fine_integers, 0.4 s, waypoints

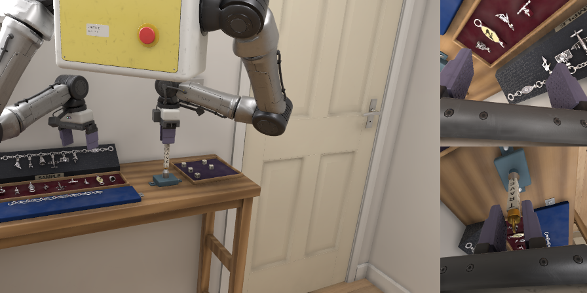R 299 9 155, 0 0 -100, -85 -52 0, 23. L 202 258 133, 2 -11 -99, 28 96 -10, 94. Base. Camera -922 -379 567, 93 16 -32, 20 -98 8
29874,924,15453,27398,-15367,12,2278,20201,25772,13291,4314,30680,-1706,9400,0,0,0

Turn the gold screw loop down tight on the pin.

29829,914,15402,31254,-3167,40,2278,20179,25771,13291,4314,30684,-1706,9400,-6,22,-3
